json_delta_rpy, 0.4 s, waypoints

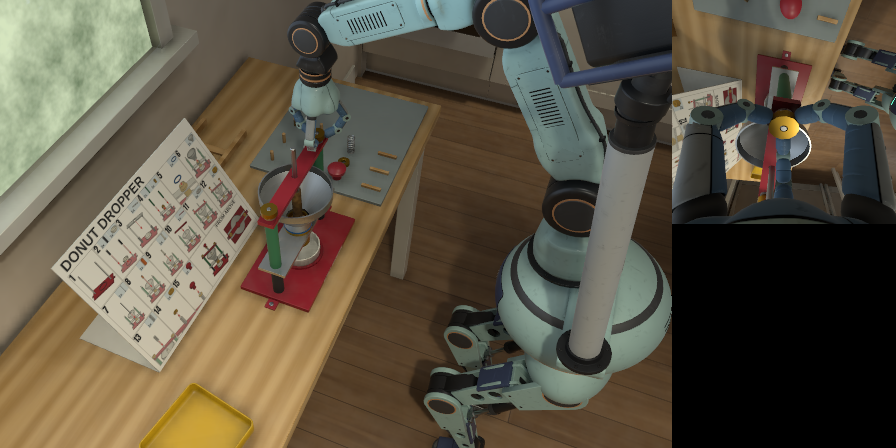R 479 -13 245, 0 1 -100, -94 33 0, 28, tips 0 -22 132, 19 11 132, -19 10 132. Base. Camera 86 862 1120, 24 -60 -77, -93 -37 0

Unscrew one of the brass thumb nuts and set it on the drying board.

{"arm": {"position": {"x": 0.0, "y": -0.1, "z": 0.2}, "rotation": {"roll": 0.1, "pitch": -0.2, "yaw": 5.7}, "grip": 0.25, "thumb": {"thumb_x": 0.0, "thumb_y": -4.0, "thumb_z": 0.0}, "index": {"index_x": 3.0, "index_y": 2.0, "index_z": 0.0}, "middle": {"middle_x": -3.7, "middle_y": 2.0, "middle_z": -0.1}}, "base": {"forward": 0.0, "left": 0.1, "turn_left": 0.0}}
